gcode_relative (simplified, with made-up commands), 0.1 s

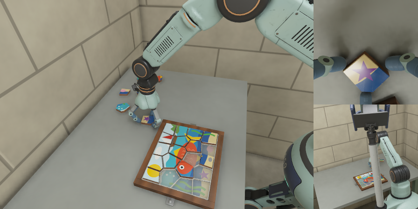R 573 -66 8, 5 3 -100, -89 -45 -6, 59, tips 0 -38 139, 33 19 139, -32 19 139. Base. Camera 315 467 580, 29 -71 -64, -94 -33 -5

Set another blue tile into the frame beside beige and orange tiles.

G91 G1 X0.0 Y0.0 Z0.0 A0.0 B0.0 C0.0 S57.7
M100 (thumb) 0.0 1.1 -0.7
M100 (index) -2.0 -1.5 -2.8
M100 (middle) 1.9 -1.5 -3.0
